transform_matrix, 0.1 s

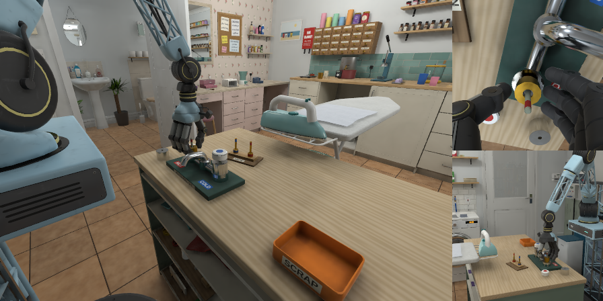R 512 201 78, 0 0 -100, -97 -23 0, 48, tips 0 -37 176, 30 34 178, 0 34 178, -30 34 178. Camera 129 -455 386, 59 70 -40, 76 -65 -1
matrix: 0.230 -0.973 0.003 0.512 -0.973 -0.230 0.003 0.201 -0.002 -0.003 -1.000 0.078; gripper: 0.048; thumb: 0.000 -0.037 0.176; index: 0.030 0.034 0.178; middle: 0.000 0.034 0.178; ring: -0.030 0.034 0.178

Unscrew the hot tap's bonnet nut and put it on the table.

matrix: 0.213 -0.977 0.003 0.512 -0.977 -0.213 0.002 0.201 -0.002 -0.003 -1.000 0.078; gripper: 0.042; thumb: 0.000 -0.033 0.176; index: 0.030 0.031 0.178; middle: 0.000 0.030 0.178; ring: -0.030 0.031 0.178
